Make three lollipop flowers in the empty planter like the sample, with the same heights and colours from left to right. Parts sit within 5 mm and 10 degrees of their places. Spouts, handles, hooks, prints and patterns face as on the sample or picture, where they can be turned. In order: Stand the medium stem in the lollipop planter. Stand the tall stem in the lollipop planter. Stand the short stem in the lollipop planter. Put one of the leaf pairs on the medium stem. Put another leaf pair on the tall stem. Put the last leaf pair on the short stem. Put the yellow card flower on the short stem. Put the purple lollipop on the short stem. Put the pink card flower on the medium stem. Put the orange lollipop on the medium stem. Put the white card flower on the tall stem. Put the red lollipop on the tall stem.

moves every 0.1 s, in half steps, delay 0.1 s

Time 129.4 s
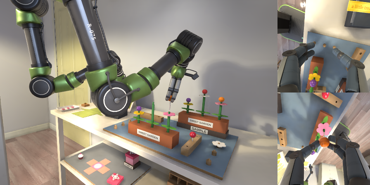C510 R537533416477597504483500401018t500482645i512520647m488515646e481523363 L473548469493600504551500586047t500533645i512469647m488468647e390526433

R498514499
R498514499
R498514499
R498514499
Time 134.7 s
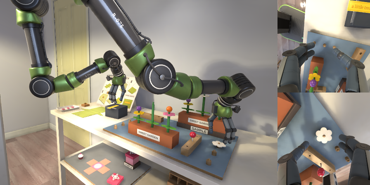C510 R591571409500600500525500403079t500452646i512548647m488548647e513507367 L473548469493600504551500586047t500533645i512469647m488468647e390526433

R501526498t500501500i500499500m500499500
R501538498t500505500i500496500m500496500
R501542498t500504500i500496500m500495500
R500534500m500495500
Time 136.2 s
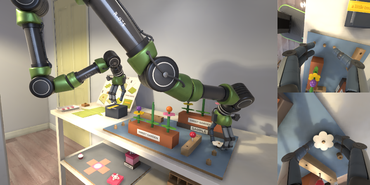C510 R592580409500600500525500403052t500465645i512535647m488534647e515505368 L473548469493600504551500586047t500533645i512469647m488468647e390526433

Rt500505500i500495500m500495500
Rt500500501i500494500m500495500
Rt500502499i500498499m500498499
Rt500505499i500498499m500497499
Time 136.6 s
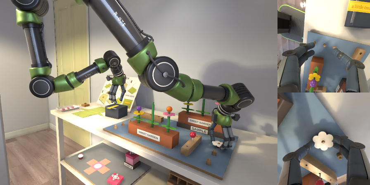C510 R592580409500600500525500403048t500466646i512531647m488531647e515505368 L473548469493600504551500586047t500533645i512469647m488468647e390526433

Rm500499499
Rt500506499i500497500m500497500
hold
hold
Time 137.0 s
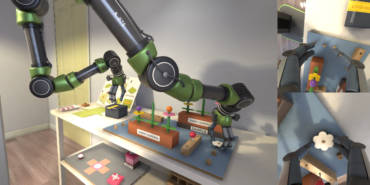C510 R592580409500600500525500403046t500468645i512532647m488532647e515505368 L473548469493600504551500586047t500533645i512469647m488468647e390526433

Rt500504499i500496499m500495499
hold
hold
R497494501
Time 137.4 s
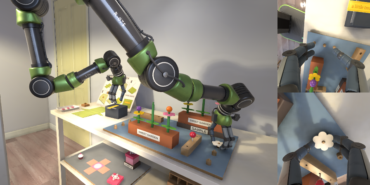C510 R592580409500600500525500403046t500468645i512532647m488531647e515505368 L473548469493600504551500586047t500533645i512469647m488468647e390526433

R497488501
R498480499
R498474499
R498466499
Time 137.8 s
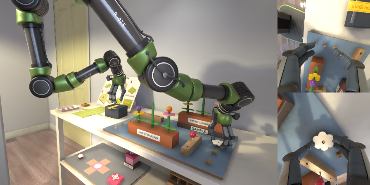C510 R592578409500600500525500403046t500468645i512532647m488531647e515505368 L473548469493600504551500586047t500533645i512469647m488468647e390526433

R495460502
R483448510
R466436520
R441426534500498500500
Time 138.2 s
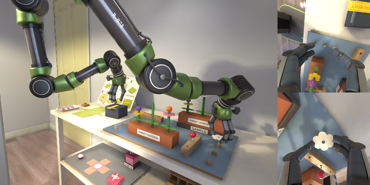C510 R590571410500600500525500403046t500468645i512532647m488531647e512508368 L473548469493600504551500586047t500533645i512469647m488468647e390526433

R419418545500496500500
R401416550
R391418548500496500500
R387420544500496500500
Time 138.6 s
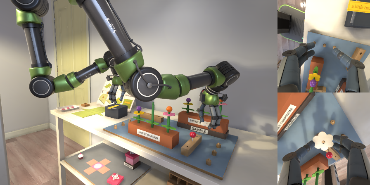C510 R576557418501600500527500404046t500468645i512532647m488531647e501514369 L473548469493600504551500586047t500533645i512469647m488468647e390526433

R386422542499496502500
R383424538499494502500
R380428535
R378432530501496503500
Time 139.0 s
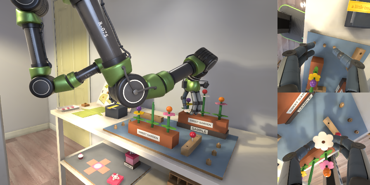C510 R557545425501600500530500404046t500468645i512532647m488531647e491519369 L473548469493600504551500586047t500533645i512469647m488468647e390526433

R375434524501496503500
R371438520499496502500
R370446516500496500500
R375466509500496500500
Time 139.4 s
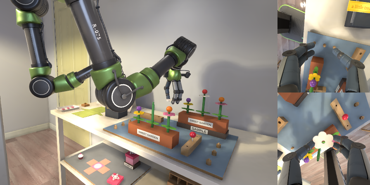C510 R539536428500600500531500405046t500468645i512532647m488531647e484521368 L473548469493600504551500586047t500533645i512469647m488468647e390526433

R388488504
R420510500
R452524500499498502500
R479522498
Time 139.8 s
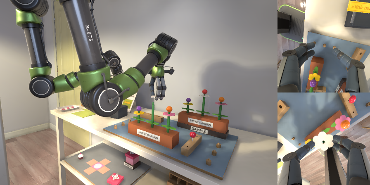C510 R522534429501600500533500406046t500468645i512532647m488531647e474524365 L472548469493600504551500586047t500533645i512469647m488468647e390526433

hold
R496504498
hold
hold
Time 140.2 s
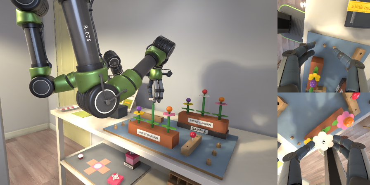C510 R520536429500600500533500406046t500468645i512532647m488531647e471525363 L473548469493600504551500586047t500533645i512469647m488468647e390526433

hold
hold
hold
R500500500
hold
hold
R499500497
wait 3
R494502498
R491506496
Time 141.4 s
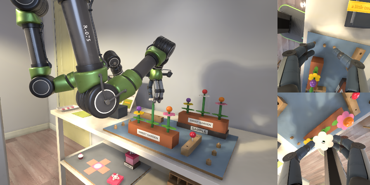C510 R521536429500600500533500406046t500468645i512532647m488531647e471525363 L473548469493600504551500586047t500533645i512469647m488468647e390526433

R489510495
R491510496
hold
hold
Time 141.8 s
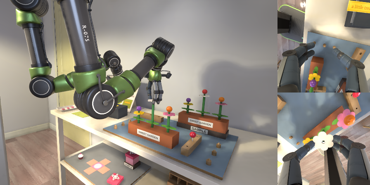C510 R519538428500600500533500406046t500468645i512532647m488531647e470525362 L473548469493600504551500586047t500533645i512469647m488468647e390526433

hold
R499500497
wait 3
R500500500
hold
R500502500
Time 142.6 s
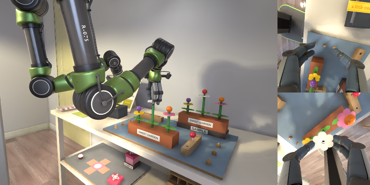C510 R519539428500600500533500406046t500468645i512532647m488531647e469525362 L473548469493600504551500586047t500533645i512469647m488468647e390526433

R498504499
R498508499
R498512499
R498514499
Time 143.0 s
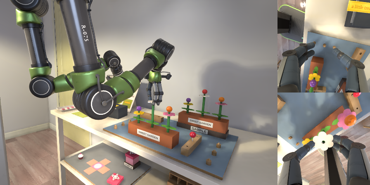C510 R520540428500600500533500406046t500468645i512532647m488531647e469525361 L473548469493600504551500586047t500533645i512469647m488468647e390526433

R498516499
R498512499
hold
hold
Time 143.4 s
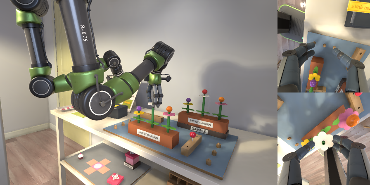C510 R520542428500600500533500406046t500468645i512532647m488531646e468526361 L473548469493600504551500586047t500533645i512469647m488468647e390526433

hold
R498500499t500502500i500498500m500498500
Rt500500501i500500501m500500501
R498496499t500498500i500502500m500502500
R498490499t500497500i500503500m500503500
R498474499t500496499i500504499m500504499
R501458498t500496500i500504500m500505500
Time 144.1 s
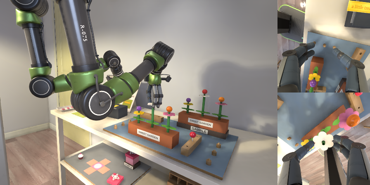C510 R520541428500600500533500406051t500465645i512534647m488533647e469526361 L473548469493600504551500586047t500533645i512469647m488468647e390526433

R519454491499502502500
R541462480498504504500
R576480468498504506500
R603500456498506510500
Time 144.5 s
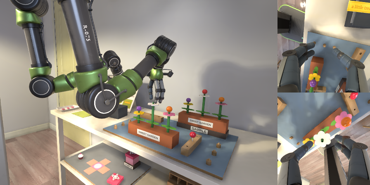C510 R524535427499600499532500405058t500462645i512537647m488537647e474524364 L473548469493600504551500586047t500533645i512469647m488468647e390526433

R622520446497508512500
R628532442497510514500
R628546442497510514500
R621558444497510512500
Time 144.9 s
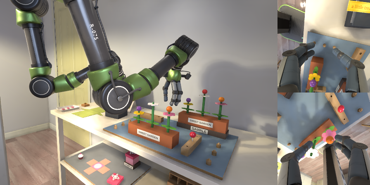C510 R543538418491600498528501404058t500462645i512537647m488537647e487521366 L473548469493600504551500586047t500533645i512469647m488468647e390526433

R606574448496508509500
R583584456496508509500
R552578469
R523562481498504504500
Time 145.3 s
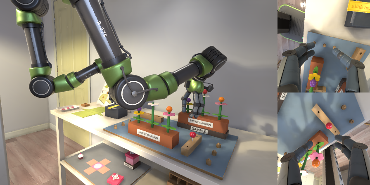C510 R560551410484599497523501403058t500462645i512537647m488537647e496518365 L473548469493600504551500586047t500533645i512469647m488468647e390526433

R506538492
hold
hold
hold
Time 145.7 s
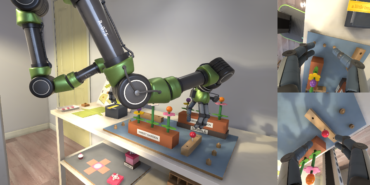C510 R562557409483598497522500402058t500462645i512537647m488537647e496518365 L473548469493600504551500586047t500533645i512469647m488468647e390526433

hold
R496510498t500504500i500496500m500496500
R495524496t500505500i500495500m500495500
R494538493t500505500i500495500m500495500
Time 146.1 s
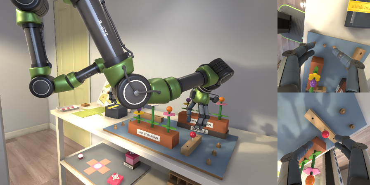C510 R562559408483598496522500402053t500465645i512535647m488535647e495518364 L473548469493600504551500586047t500533645i512469647m488468647e390526433

R494546493t500505500i500495500m500495500
R496546494t500505500i500495500m500495500
R497542497t500505500i500494500m500494500
R497532497t500505500i500494500m500494500
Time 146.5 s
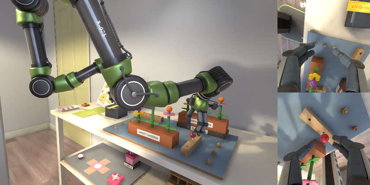C510 R562567408483598497522500402041t500470645i512529647m488529647e494519364 L473548469493600504551500586047t500533645i512469647m488468647e390526433

R496522498t500505500i500494500m500494500
R496512498t500505500i500494500m500494500
Rt500505500i500494500m500494500
Rt500505500i500494500m500494500
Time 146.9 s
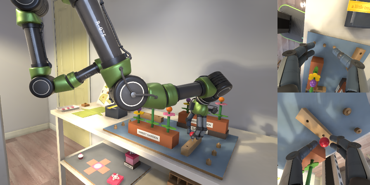C510 R562570407483598497522500402028t500476645i512522647m488522647e493519363 L473548469493600504551500586047t500533645i512469647m488468647e390526433

Rt500505500i500494500m500494500
Rt500505500i500494500m500494500
Rt500500499i500499500m500494500
Rt500499500m500494500
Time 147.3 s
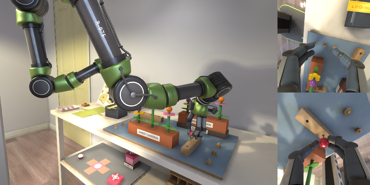C510 R562570407483598497522500402020t500480646i512518648m488516647e493519363 L473548469493600504551500586047t500533645i512469647m488468647e390526433

Rm500494500
Rt500501500i500497499m500499499
Rt500505498i500495498m500498498
R498492499m500499499
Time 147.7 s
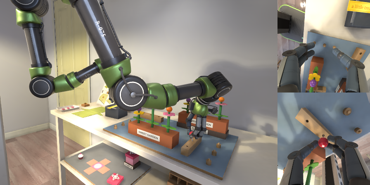C510 R562570407483598497522500402020t500478646i512517647m488513647e493519363 L473548469493600504551500586047t500533645i512469647m488468647e390526433

R498484499m500498499
R498470499t500504499
R497458501m500497499
R497448501
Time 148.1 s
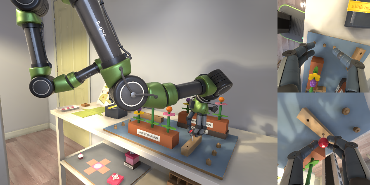C510 R562566407483599497522500402018t500479645i512517647m488513646e494519363 L473548469493600504551500586047t500533645i512469647m488468647e390526433

R497440501
R492426508500504500500
R483414519500510500500
R468404536500514500500
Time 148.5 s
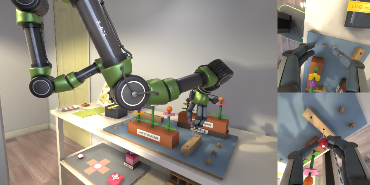C510 R561557408483599497521500402018t500479645i512517646m488513646e494518364 L473548469493600504551500586047t500533645i512469647m488468647e390526433

R451402551500518500500
R434406560500520500500
R422412563499522502500t500505499
R411420559499522502500i500496499m500497499
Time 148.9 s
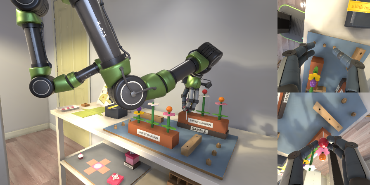C510 R554541416483599498511500401018t500479645i512517646m488513646e492519366 L473548469493600504551500586047t500533645i512469647m488468647e390526433

R404426556499524502500t500506498i500495499m500496499
R396432548500524500500i500496499m500497499
R390436541500522500500i500495499m500496499
R391446529502520501500
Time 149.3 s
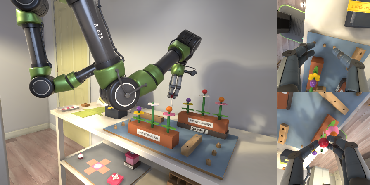C510 R536528426483599500496500400018t500480645i512517647m488513647e485521369 L473548469493600504551500586047t500533645i512469647m488468647e390526433

R397460518502516501500t500505499
R420480510502512501500
R445496503499508502500t500504499m500497499
Rt500504499i500496499m500498499
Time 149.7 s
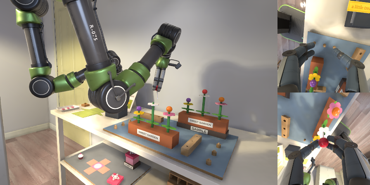C510 R521523429483599502488500401018t500480645i512517647m488513647e477523367 L473548469493600504551500586047t500533645i512469647m488468647e390526433

R487502499
hold
hold
hold
R499502497503500508500
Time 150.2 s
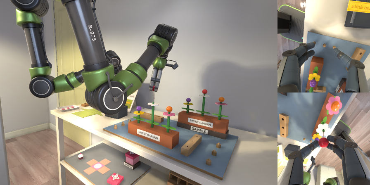C510 R520524429483598502487500401018t500480645i512517647m488513647e477523367 L473548469493600504551500586047t500533645i512469647m488468647e390526433

R501506498507500516500
R503510499506500518500
R503512499
R501512498
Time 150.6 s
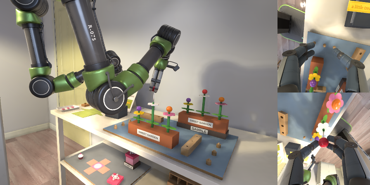C510 R520525429475597504487501401018t500480645i512517647m488513647e478523366 L473548469493600504551500586047t500533645i512469647m488468647e390526433

R498512499501500503500
R496514498
R498514499
R498514499
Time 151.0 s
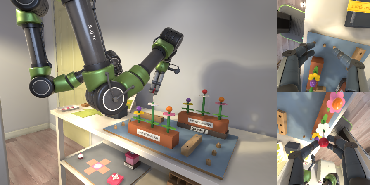C510 R520527429474596505487501401018t500480645i512517647m488513647e477523366 L473548469493600504551500586047t500533645i512469647m488468647e390526433

R498514499
R496514498
R496514498
R498514499
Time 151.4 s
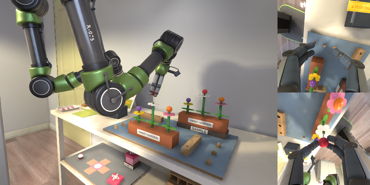C510 R520529429473596505487501401018t500480645i512517647m488513647e476524365 L473548469493600504551500586047t500533645i512469647m488468647e390526433

R498514499
R498514499
R498514499
R498514499
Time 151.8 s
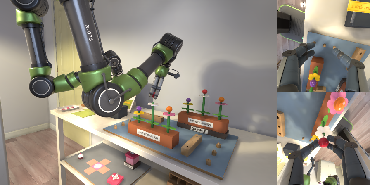C510 R520532429474596505487502401018t500480645i512517647m488513647e475524364 L473548469493600504551500586047t500533645i512469647m488468647e390526433

R498512499
R498512499
R498512499
R498514499
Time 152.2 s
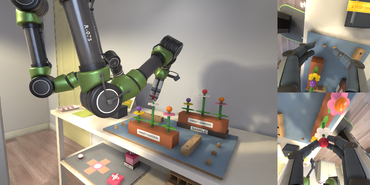C510 R520534429473596505487501401018t500480645i512517647m488513647e474525363 L473548469493600504551500586047t500533645i512469647m488468647e390526433

R498512499
hold
hold
hold
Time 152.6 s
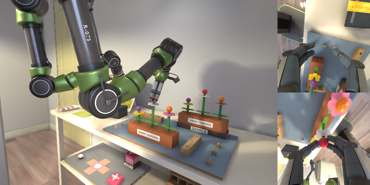C510 R520537429474596505487501401018t500480645i512517647m488513647e473525362 L473548469493600504551500586047t500533645i512469647m488468647e390526433

Rm500498500
Rt500502500i500498500m500499500
Rt500499500i500501500m500500499
R498496499t500498500i500502500m500502500
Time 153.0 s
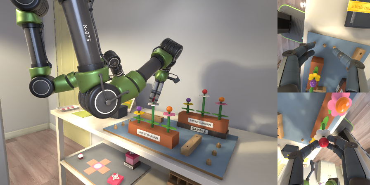C510 R520537429474596505487502401019t500479646i512517647m488514647e473525362 L473548469493600504551500586047t500533645i512469647m488468647e390526433

R498488499t500497500i500503500m500503500
R498472499t500496500i500504500m500504500
R501458498t500492500i500509500m500512500
R509448493t500484500i500516499m500520500
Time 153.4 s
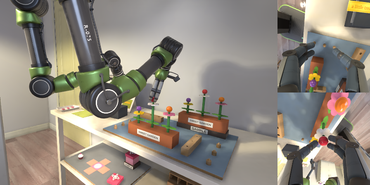C510 R520534429474596505487502401026t500475646i512521647m488517647e473525363 L473548469493600504551500586047t500533645i512469647m488468647e390526433

R524444484t500484500i500518499m500521500
R548452468t500490500
R570462455
R580474448t500499500
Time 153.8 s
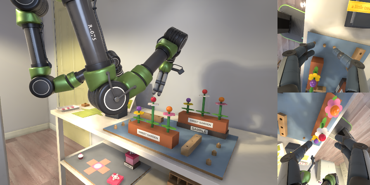C510 R527525425474596505487502401062t500460646i512539646m488538647e481522366 L473548469493600504551500586047t500533645i512469647m488468647e390526433

R577480450i500501500
R560484460
R540486471
R519492484
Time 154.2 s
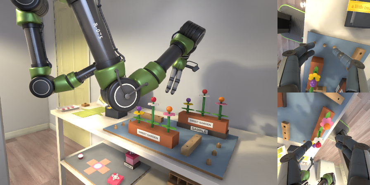C510 R538523418473596505487502401063t500460646i512540646m488539647e489520366 L473548469493600504551500586047t500533645i512469647m488468647e390526433

hold
R501498498
hold
hold
